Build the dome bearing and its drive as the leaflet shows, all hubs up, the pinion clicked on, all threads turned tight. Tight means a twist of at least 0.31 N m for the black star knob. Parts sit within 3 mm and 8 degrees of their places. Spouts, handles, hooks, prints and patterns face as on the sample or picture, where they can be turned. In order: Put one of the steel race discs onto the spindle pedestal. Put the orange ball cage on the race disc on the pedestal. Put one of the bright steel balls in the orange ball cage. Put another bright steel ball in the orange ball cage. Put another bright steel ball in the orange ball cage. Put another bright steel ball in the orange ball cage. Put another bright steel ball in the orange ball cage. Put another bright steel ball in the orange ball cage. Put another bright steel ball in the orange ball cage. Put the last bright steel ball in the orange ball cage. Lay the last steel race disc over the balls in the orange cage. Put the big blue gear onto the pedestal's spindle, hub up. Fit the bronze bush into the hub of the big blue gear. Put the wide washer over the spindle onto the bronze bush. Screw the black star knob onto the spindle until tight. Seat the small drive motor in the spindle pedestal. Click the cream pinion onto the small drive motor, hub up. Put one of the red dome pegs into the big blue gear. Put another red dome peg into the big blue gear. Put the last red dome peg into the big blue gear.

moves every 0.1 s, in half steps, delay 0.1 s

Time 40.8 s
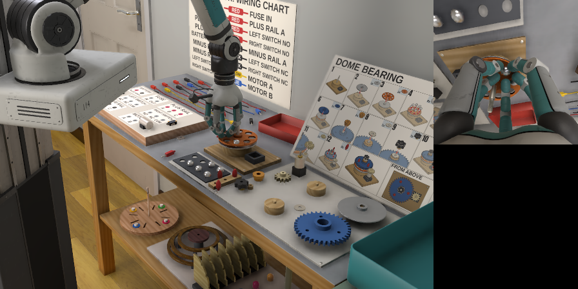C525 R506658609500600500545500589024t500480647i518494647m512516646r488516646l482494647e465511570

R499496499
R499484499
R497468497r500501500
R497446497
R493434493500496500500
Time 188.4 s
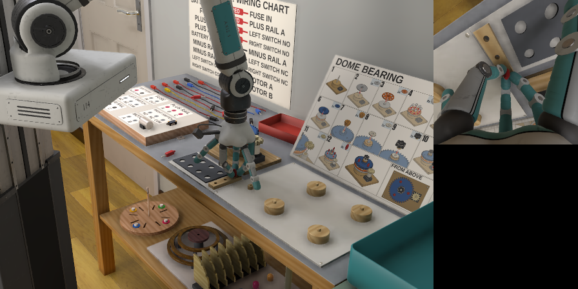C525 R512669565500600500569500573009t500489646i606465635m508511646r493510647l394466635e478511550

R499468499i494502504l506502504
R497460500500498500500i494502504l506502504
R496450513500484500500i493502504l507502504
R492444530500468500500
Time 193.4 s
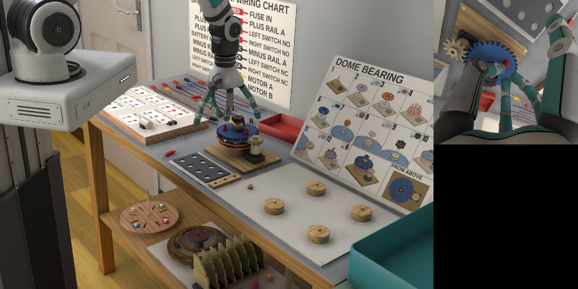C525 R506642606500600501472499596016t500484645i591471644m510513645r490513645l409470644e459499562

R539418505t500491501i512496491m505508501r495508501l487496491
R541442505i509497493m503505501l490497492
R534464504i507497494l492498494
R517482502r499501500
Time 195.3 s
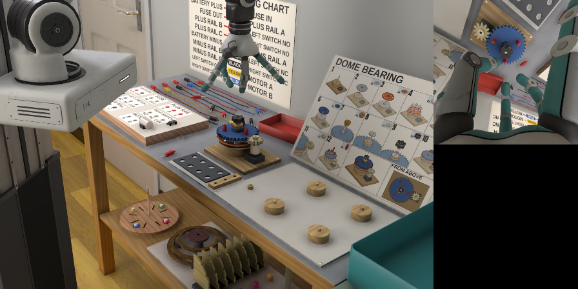C525 R516622608500600500472500596039t500472647i610464632m516523647r484523647l387463629e456494557

hold
Rl499500499
hold
hold
Rl498499498
done
